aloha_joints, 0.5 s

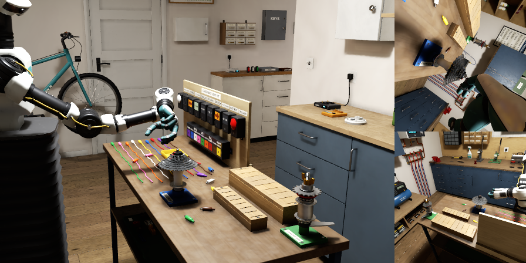R joints 51 -8 51 -75 -107 -2, 517 -319 200, -71 -62 -33, 70 -69 -20, 52, tips 15 13 124, 24 80 126, 6 81 125, -10 40 67, -21 39 60. Torso joints 378. Base. Camera 329 -1698 581, 23 94 -25, 97 -24 1
[0.882, -0.137, 0.886, -1.303, -1.862, -0.029, 0.54, 0.015, 0.013, 0.124, 0.024, 0.080, 0.126, 0.006, 0.081, 0.125, -0.010, 0.040, 0.067, -0.021, 0.039, 0.060, 0.378, 0.000, 0.000, 0.000]

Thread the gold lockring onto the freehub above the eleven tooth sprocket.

[0.868, -0.183, 1.034, -1.038, -1.787, -0.246, 0.54, 0.015, 0.013, 0.124, 0.023, 0.080, 0.125, 0.007, 0.080, 0.125, -0.010, 0.040, 0.067, -0.021, 0.039, 0.061, 0.378, 0.000, 0.000, 0.000]
